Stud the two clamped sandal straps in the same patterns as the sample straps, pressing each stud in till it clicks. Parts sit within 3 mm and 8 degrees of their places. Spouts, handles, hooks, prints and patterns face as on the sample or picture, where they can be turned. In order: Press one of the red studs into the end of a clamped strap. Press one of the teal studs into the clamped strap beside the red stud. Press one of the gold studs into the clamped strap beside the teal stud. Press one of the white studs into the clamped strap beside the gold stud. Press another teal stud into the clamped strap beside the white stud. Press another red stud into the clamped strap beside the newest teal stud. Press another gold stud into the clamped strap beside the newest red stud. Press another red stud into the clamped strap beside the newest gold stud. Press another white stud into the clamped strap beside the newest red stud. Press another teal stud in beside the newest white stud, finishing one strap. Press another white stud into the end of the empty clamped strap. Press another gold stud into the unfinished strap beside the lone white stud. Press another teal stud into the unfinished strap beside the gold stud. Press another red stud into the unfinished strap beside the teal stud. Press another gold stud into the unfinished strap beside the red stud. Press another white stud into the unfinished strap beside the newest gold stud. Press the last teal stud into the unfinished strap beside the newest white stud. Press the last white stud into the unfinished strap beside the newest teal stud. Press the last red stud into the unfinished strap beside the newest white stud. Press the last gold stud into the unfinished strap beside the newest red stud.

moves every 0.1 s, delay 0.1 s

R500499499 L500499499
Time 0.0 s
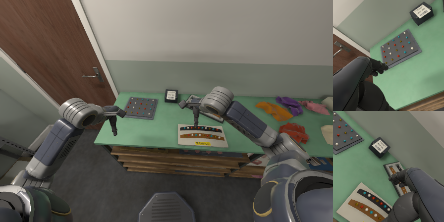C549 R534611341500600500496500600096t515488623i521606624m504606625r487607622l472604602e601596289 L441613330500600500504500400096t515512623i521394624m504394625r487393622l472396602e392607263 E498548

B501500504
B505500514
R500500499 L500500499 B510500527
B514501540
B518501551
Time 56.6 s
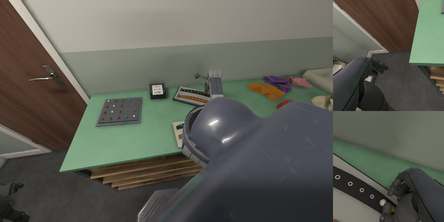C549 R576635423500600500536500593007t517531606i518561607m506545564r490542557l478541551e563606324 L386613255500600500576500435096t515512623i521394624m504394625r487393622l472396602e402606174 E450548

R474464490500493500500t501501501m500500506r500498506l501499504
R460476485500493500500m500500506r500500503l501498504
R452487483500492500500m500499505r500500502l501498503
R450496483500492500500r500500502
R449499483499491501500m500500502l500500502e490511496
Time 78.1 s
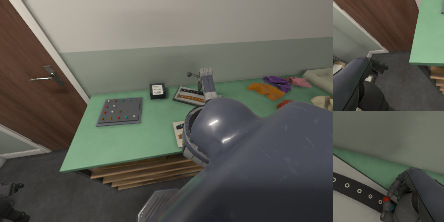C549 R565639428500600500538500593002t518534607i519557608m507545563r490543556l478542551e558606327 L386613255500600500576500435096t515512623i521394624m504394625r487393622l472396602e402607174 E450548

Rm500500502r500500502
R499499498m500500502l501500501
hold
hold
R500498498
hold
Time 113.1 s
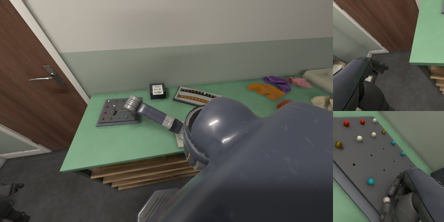C549 R447645367500600499461501592003t518534606i518560608m507543574r490540566l479539559e528622321 L386613255500600500576500435096t515512623i521394624m504394625r487393622l472396602e402607174 E450548

R501500499t500499500i500497500
Rt500500499i500498499r500500499
Rt501503497i501496497m500500497r500500497l500501498
Rt501506496i501494496l501500497
Rt501506497i501495497m500500497r500500497l501501497
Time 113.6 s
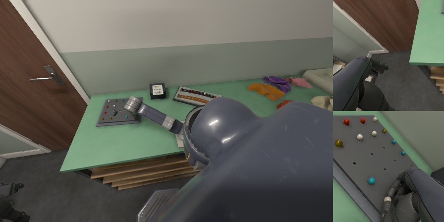C549 R447646367500600500461501592001t518534606i519558608m507543572r490540564l478539558e528622321 L386613255500600500576500435096t515512623i521394624m504394625r487393622l472396602e402607174 E450548

Rt500507497i501493497m500500497r500500497l501501497
Rm500500497r500500497
Rm500500497r500500497l500500498
R501500500m500500497r500501497l500500498
R501501500
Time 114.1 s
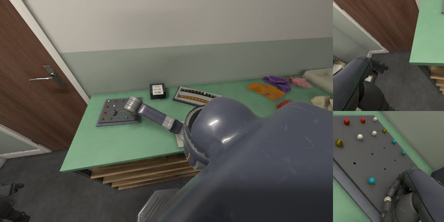C549 R447646367500600500461500592001t518534606i518557608m507543567r490540560l479540554e528622321 L386613255500600500576500435096t515512623i521394624m504394625r487393622l472396602e402607174 E450548

Rm500500497r500501498l500501498
R501501500
hold
Rm500501499r500501499l500501499
R501496499
R501487499
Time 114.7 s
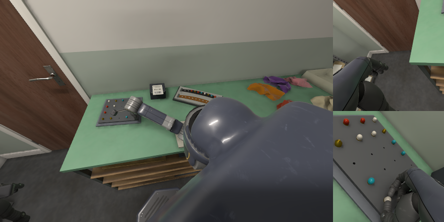C549 R448645367500600499461501592002t518534606i518557608m507544564r490542557l478542551e528622321 L386613255500600500576500435096t515512623i521394624m504394625r487393622l472396602e402607174 E450548

R502475501500501500500t501508496m500501499r499501499
R505463503500504500500e494486519
R513458508500507500500e496483521
R523462515500508500500e502485517
R533473521500509500500e510491509
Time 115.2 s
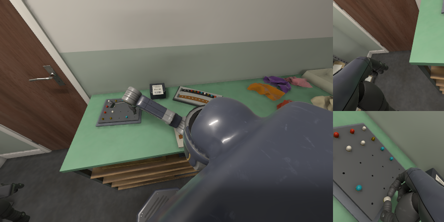C549 R453627371500600500470500595002t518534606i518557608m507545563r490543556l478542551e527616330 L386613255500600500576500435096t515512623i521394624m504394625r487393622l472396602e402607174 E450548

R540486526500509500500e516497502
R543495528500509500500e519500498
R543499528500510500500e519501496
R543500528500510500500e517500496
R543500528500510500500e516499497
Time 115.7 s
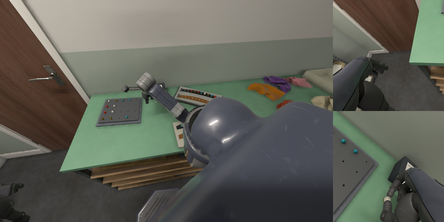C549 R476624386500600499488501599002t518534606i518557608m507545563r489543556l478542551e537615328 L386613255500600500576500435096t515512623i521394624m504394625r487393622l472396602e402607174 E450548

R543500529501511500500e515498498
R543499529501510499500
R543499528500510499500
R543500527500511500500
R543499528501511500500
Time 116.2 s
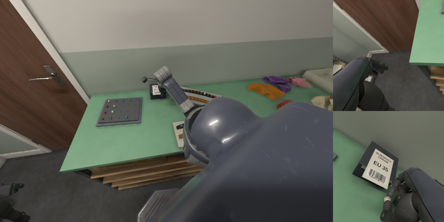C549 R500624403500600499508501600002t518534606i518557608m507545563r489543556l478542551e544614328 L386613255500600500576500435096t515512623i521394624m504394625r487393622l472396602e402607174 E450548

R543499528501510500500e512491505
R543499528500510500500e512489506
R543499528500509500500e509488507
R543499528501509500500e508488507
R543499527501509499500e507487508
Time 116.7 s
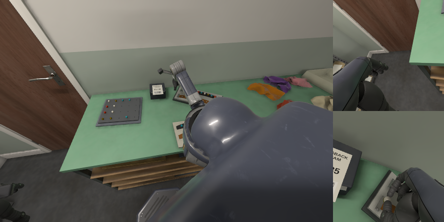C549 R522624417500600499524501597002t518534606i518557608m507545563r489543556l478542551e550608331 L386613255500600500576500435096t515512623i521394624m504394625r487393622l472396602e402607174 E450548

R542501527501508499500e506486509
R541506527501507500500e505486509
R536516523501506500500
R526528516
R515531509
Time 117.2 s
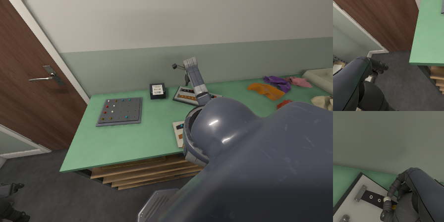C549 R543629432500600499537501593002t518534606i518557608m507545563r489543556l478542551e552602334 L386613255500600500576500435096t515512623i521394624m504394625r487393622l472396602e402607174 E450548

R506525503
R501515499
R499505498
hold
hold
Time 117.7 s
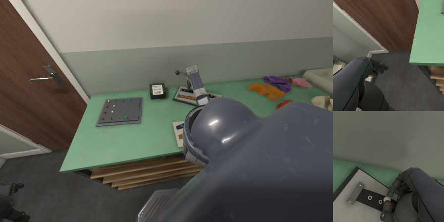C549 R546639434500600500537500593002t518534606i518557608m507545563r489543556l478542551e551604333 L386613255500600500576500435096t515512623i521394624m504394625r487393622l472396602e402607174 E450548

hold
R500499499
R500500499
R500502499
R499505499
R499506499
R500506499
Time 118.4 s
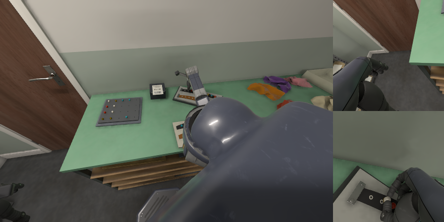C549 R546641434500600500537500593002t518534606i518557608m507545563r489543556l478542551e551605333 L386613255500600500576500435096t515512623i521394624m504394625r487393622l472396602e402607174 E450548

R501504499
R500503499
hold
R501500499
hold
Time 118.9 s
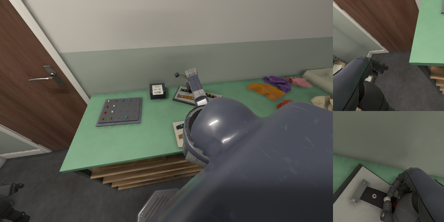C549 R546643434500600500537500593002t518534606i518557608m507545563r489543556l478542551e550605333 L386613255500600500576500435096t515512623i521394624m504394625r487393622l472396602e402607174 E450548

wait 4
R500498499
hold
hold
hold
R501500499t502513494i503488493m500500501r500500501l501500501
R501501499t502520488i504482487
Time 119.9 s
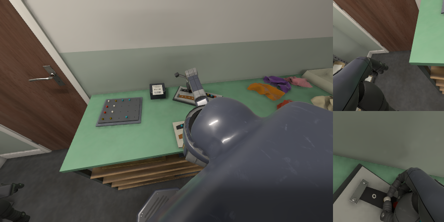C549 R546643434500600500537500593002t518534606i519557608m507545563r490543556l478542551e550605333 L386613255500600500576500435096t515512623i521394624m504394625r487393622l472396602e402607174 E450548

R500502499t503522486i504480485
R500503499t503523486i502480485r500501499
R500505498m500500499l500500499
R501507498
R501509499
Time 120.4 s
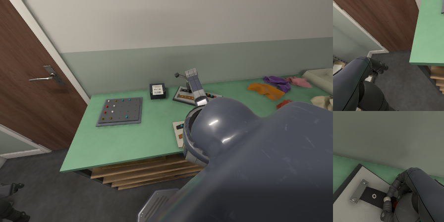C549 R546643434500600501537499593002t517534607i519557608m507545563r490543556l478542551e550606333 L386613255500600500576500435096t515512623i521394624m504394625r487393622l472396602e402607174 E450548

R501511499
R501513498
R501515498
R501517499
R501519498
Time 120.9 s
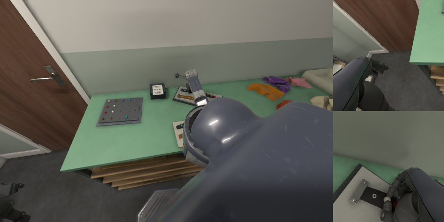C549 R546644435500600502537498593002t517534606i519557608m507545563r490543556l478542551e550606334 L386613256500600500576500435096t515512623i521394624m504394625r487393622l472396602e402607175 E450548

R501520499
R501521499
R501522499
hold
hold
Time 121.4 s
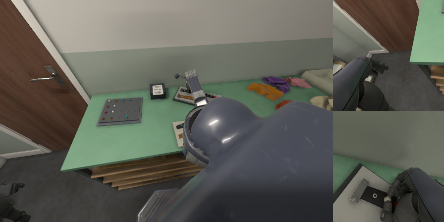C549 R546644436501600503537497593002t517534605i519557607m507545563r490543556l478542551e550606334 L386613256500600500576500435096t515512623i521394624m504394625r487393622l472396602e402607176 E450548

R501514499t501512494i502488494
R501508499t500500501i500499500
R501502499t500498500i500501500
R501497499t500497500i500503500e504496501
R501488499
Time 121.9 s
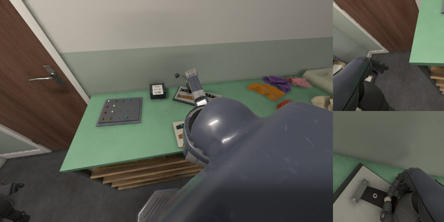C549 R546644434500600500537500593005t517532606i519558607m507545563r490543556l478542551e551605332 L386613255500600500576500435096t515512623i521394624m504394625r487393622l472396602e402607174 E450548

R500478498
R495467496500497500500t500501500i499502500m500499505r500500503l500499501
R488460496500494500500m500498507r500498506l501498505
R476464494500492500500t500500501m500498508r500499503l500498504
R463473490500491500500i500501501m500500506r500498505l501498504
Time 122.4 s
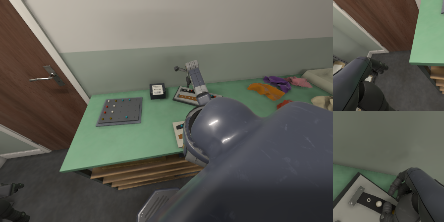C549 R540627432500600500530500595005t517532606i518562607m507543570r490542561l478540555e551602335 L386613255500600500576500435096t515512623i521394624m504394625r487393622l472396602e402607174 E450548

R455485488500491500500l501498503
R451495488499491500500m499501503r500498503e489502503
R450499488499491500500r500500502l500500502e488502503
R451499487500490501500m500500501r500500502e486503503
R451499487500490501500e485503503
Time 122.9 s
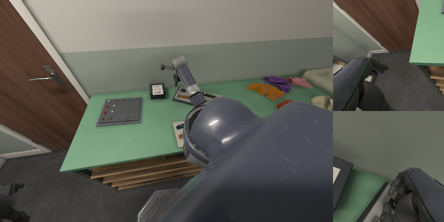C549 R511624426500600500510500599007t517531607i518562608m506544574r490540565l479538559e545603336 L386613255500600500576500435096t515512623i521394624m504394625r487393622l472396602e402607174 E450548

R450499487500490500500l500501501e484501505
R450499487500489500500
R451499488500489500500
R451499488500490500500
R451499488500490501500
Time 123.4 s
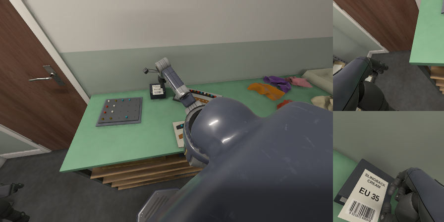C549 R483623419501600500490500600007t517531607i518562608m506544574r490540566l478539559e535603339 L386613255500600500576500435096t515512623i521394624m504394625r487393622l472396602e402606174 E450548

R451500487500490501500
R451500487500490500500e479493506
R451499488500490500500e478490507
R451499488500491501500
R451499487500491501500
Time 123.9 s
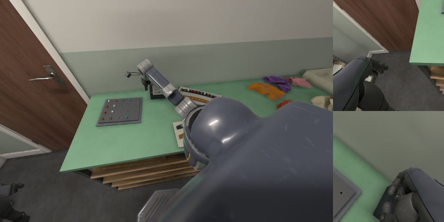C549 R458624413500600499474501596007t517531607i518562608m506544574r490540566l478539559e523599342 L386613255500600500576500435096t515512623i521394624m504394625r487393622l472396602e402607174 E450548

R451500487500491500500
R454507488501492500500
R458516489501494501500
R469527492500496501500
R481534495
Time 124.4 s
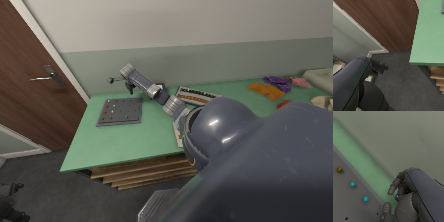C549 R434631408500600500461501592007t517531607i518562608m506544574r490540566l478539559e509597342 L386613255500600500576500435096t515512623i521394624m504394625r487393622l472396602e402607174 E450548

R492530497
R498520498e499504497
R501510499
hold
hold
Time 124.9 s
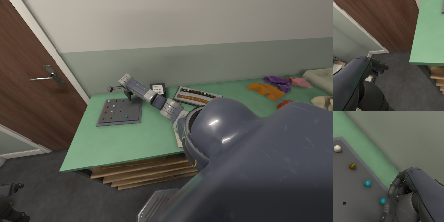C549 R431641407500600500461500592007t517531607i518562608m506544574r490540566l478539559e507600340 L386613255500600500576500435096t515512623i521394624m504394625r487393622l472396602e402607174 E450548

hold
R500503500
R499508500
R500510499
R501509499t500504500i500495500
R501505499t500505500
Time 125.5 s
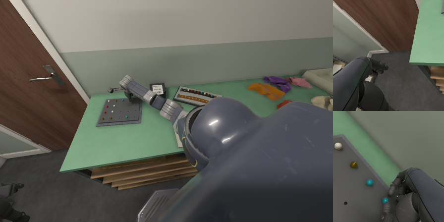C549 R431645407500600499461500592007t517531607i518562608m506544574r490540566l478539559e507601339 L386613255500600500576500435096t515512623i521394624m504394625r487393622l472396602e402607174 E450548

R500502499i500494500
Ri501494500
Rt501499499i501498499
Rt501503497i501496496m500500498r500500498l501500498
Rt501506496i501494495m500500497r500500497
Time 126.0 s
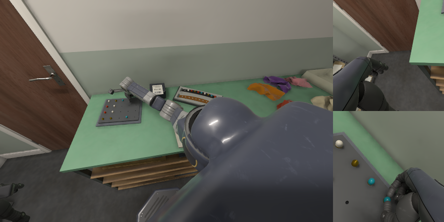C549 R431646408500600500461500592002t517534607i519557609m506544574r490540566l478539559e507601339 L386613255500600500576500435096t515512623i521394624m504394625r487393622l472396602e402607174 E450548

Rm500500497r500500497l501501497
Rt501507497i501493497m500500497r500500497
R501498499m500500497r500500497l501500498
R501490500m500500497r500500497l500500498
R502479500500501500500
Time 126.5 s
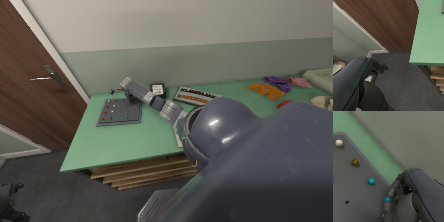C549 R431645407500600499461500592001t518534606i518557608m507544569r490540561l479540555e507601339 L386613255500600500576500435096t515512623i521394624m504394625r487393622l472396602e402607174 E450548

R505466500500504500500m500500497r500501497l500500498
R511458502500507500500
R523459505500508500500m500500497r500501497l500501498
R536468508500509500500e518493508
R546482511500510500500m500501498r500501498l500501499e525499506
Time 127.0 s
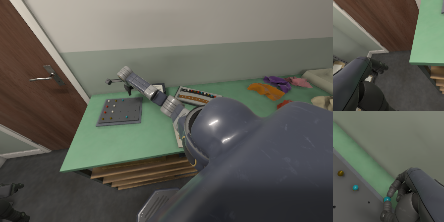C549 R438626409500600500471500596001t518534606i518557608m507544565r490541557l479540552e512596343 L387613255500600500576500435096t515512623i521394624m504394625r487393622l472396602e403607174 E450548

R550493513500510499500
R552499513500510499500
R552500512500511500500r499502499l500501499
R552500512500511500500
R552499512500511500500
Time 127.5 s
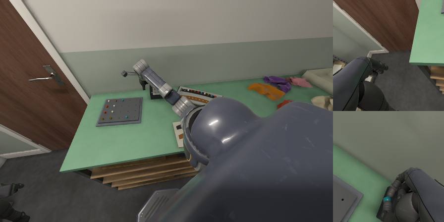C549 R469623417500600500493500600002t518534606i518557608m507545563r490543555l478542551e526601342 L386613255500600500576500435096t515512623i521394624m504394625r487393622l472396602e402607174 E450548

R552499512500512500500e522501498
R551499512500512499500
R551499512500511499500
R551500512500511500500
R552500513500511500500
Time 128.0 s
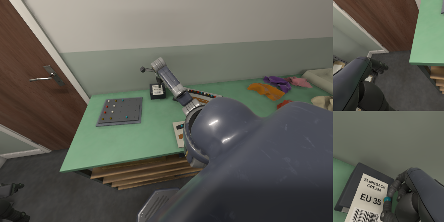C549 R495623424500600500513500599002t518534606i518557608m507545563r490543555l478542551e537602339 L386613255500600500576500435096t515512623i521394624m504394625r487393622l472396602e402607174 E450548

R552499512500510500500
R552499512500510500500e517495499
R551500512500510499500e517493500
R550503512500509499500
R548508511500507500500
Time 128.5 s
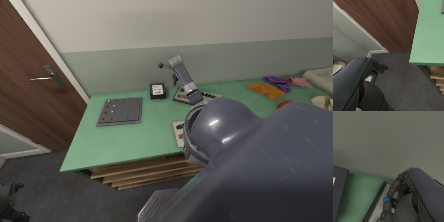C549 R526624432500600499534501594002t518534606i518557608m507545563r490543555l478542551e546599339 L386613255500600500576500435096t515512623i521394624m504394625r487393622l472396602e402606174 E450548

R539520509501504500500
R527531506
R514529502
R504520500
R501510499
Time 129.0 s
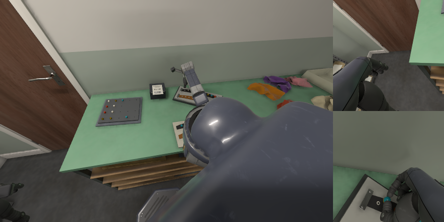C549 R539637435500600500537500593002t518534606i518557608m507545563r490543555l478542551e548603336 L386613255500600500576500435096t515512623i521394624m504394625r487393622l472396602e402606174 E450548

hold
hold
hold
R500502499
R500506499
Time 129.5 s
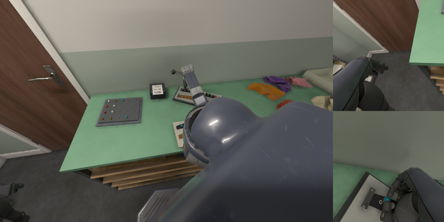C549 R539639435500600500537500593002t518534606i518557608m507545563r490543555l478542551e548603335 L386613255500600500576500435096t515512623i521394624m504394625r487393622l472396602e402606174 E450548

R500507499
R500505499
R500504499
R500503499
R500502498
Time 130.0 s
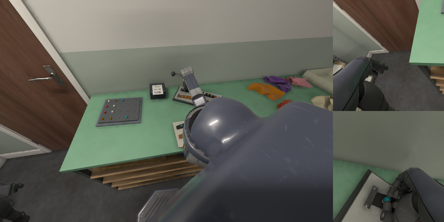C549 R539642435500600500537500593002t518534606i518557608m507545563r490543555l478542551e548604335 L386613255500600500576500435096t515512623i521394624m504394625r487393622l472396602e402606174 E450548

hold
R500499499
hold
Rt500509495i502491494r500500501
R500500498t501516491i503485490m500500501r500499502l501499501
R500501498t502521486i504480485r500499501
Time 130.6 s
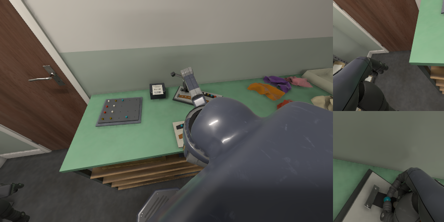C549 R539643435500600500537500593002t517534606i518557608m507545563r490543556l478542551e548604335 L386613255500600500576500435096t515512623i521394624m504394625r487393622l472396602e402606174 E450548

R500502499t503522486i504480485m500500499
R500502499i504479485m500500499r500501499
R500504499l500501499
R501506499
R501508499
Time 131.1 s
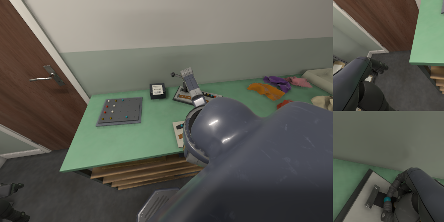C549 R539643436500600501537499593002t517534606i519557608m507545563r490543556l478542551e547605335 L386613256500600500576500435096t515512623i521394624m504394625r487393622l472396602e402607174 E450548

R501510499
R501513499
R501515498
R501517498
R501519498
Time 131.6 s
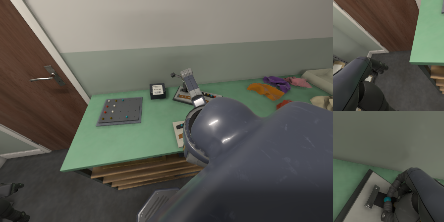C549 R539643437500600502537498593002t517534606i519557608m507545563r490543556l478542551e547605336 L386613256500600500576500435096t515512623i521394624m504394625r487393622l472396602e402607175 E450548

R501521498
R501523498e500502498
R501525499
R501526499
R501526499
